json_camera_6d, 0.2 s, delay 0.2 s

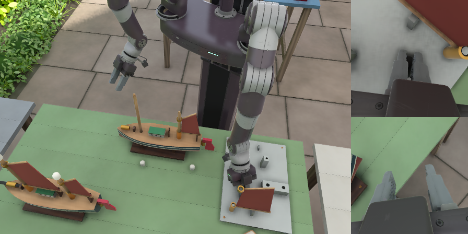R -262 -143 1197, -48 78 39, -61 -62 49, 47. L 263 301 1044, 18 92 35, -94 26 -20, 11. Base. Camera 1028, 0 -61 -79
{"right": {"position": [-0.262, -0.143, 1.197], "rotation": [-0.626, 0.000, -0.779, -0.611, -0.621, 0.491], "gripper": 0.047}, "left": {"position": [0.263, 0.301, 1.044], "rotation": [0.273, 0.290, -0.917, -0.945, 0.260, -0.199], "gripper": 0.011}, "base": [0.000, 0.000, 0.000]}

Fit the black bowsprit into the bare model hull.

{"right": {"position": [-0.263, -0.143, 1.197], "rotation": [-0.627, -0.001, -0.779, -0.611, -0.621, 0.492], "gripper": 0.047}, "left": {"position": [0.263, 0.296, 1.037], "rotation": [0.273, 0.289, -0.918, -0.945, 0.259, -0.200], "gripper": 0.001}, "base": [0.000, 0.000, 0.000]}
